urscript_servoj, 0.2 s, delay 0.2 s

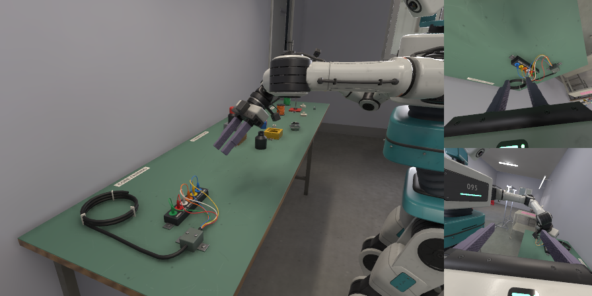R joints 43 35 -24 90 -46 90 -66, 412 -84 324, -34 94 -7, 94 34 7, 128. L joints 92 33 -103 96 -128 104 -58, 563 305 153, 35 62 -70, -87 49 0, 45. Torso joints 365. Base. Camera 97 982 467, 53 -77 -36, -83 -56 -2
servoj([0.7584, 0.6129, -0.4110, 1.5727, -0.8115, 1.5722, -1.1553]) # right
rq_move(0) # right
servoj([1.6074, 0.5819, -1.7931, 1.6775, -2.2260, 1.8141, -1.0038]) # left
rq_move(166) # left
set_torso([0.365])
set_base([0.000, 0.000, 0.0000])

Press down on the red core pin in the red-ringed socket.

halt
